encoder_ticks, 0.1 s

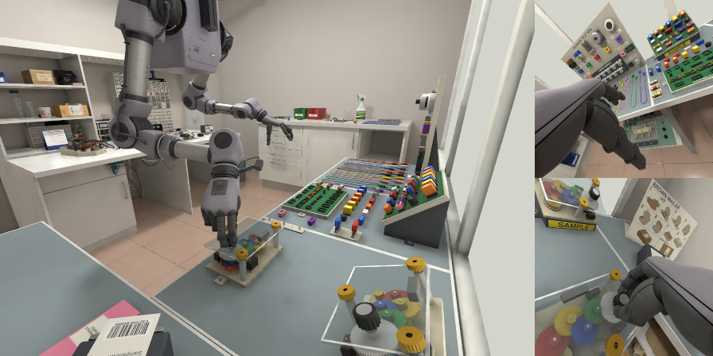R joints -18 7 102 -31 -78 88, 311 -414 86, 4 -1 -100, 18 -98 2, 22, tips 15 28 124, 22 64 125, 5 66 125, -12 43 55, -28 40 51. L joints -46 20 133 -4 -36 23, 290 320 189, 24 0 -97, -97 0 -24, 96, tips 15 12 123, 26 -105 124, 5 -106 125, -16 -106 122, -40 -102 103. Torso joints 575. Base. Camera 503 -867 391, -22 92 -31, 97 22 -1
1838,2132,3212,1695,1160,3054,22,15,28,124,22,64,125,5,66,125,-12,43,55,-28,40,51,1521,2280,3557,2001,1640,2313,96,15,12,123,26,-105,124,5,-106,125,-16,-106,122,-40,-102,103,575,0,0,2048

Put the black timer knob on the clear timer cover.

1837,2131,3213,1694,1161,3055,25,15,26,124,22,65,125,5,67,125,-12,43,55,-28,41,51,1521,2280,3557,2001,1640,2314,96,15,12,123,26,-105,124,5,-106,125,-16,-106,122,-40,-102,103,575,0,0,2048
